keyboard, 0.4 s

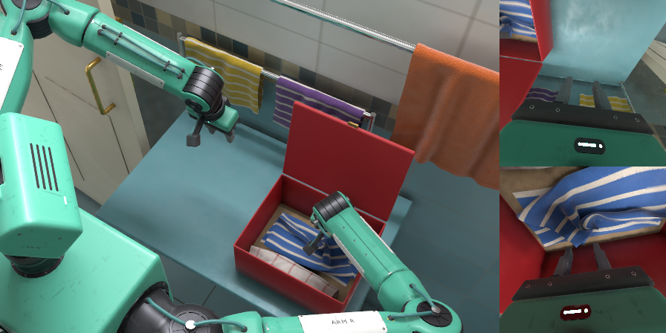R 203 1274 683, 16 95 26, -85 -1 53, 41. L -83 1046 830, 13 97 21, -85 0 53, 40. Base. Camera 1328, -1 82 57, 100 1 0

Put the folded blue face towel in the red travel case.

R> d3 f4 w2 i1 l1
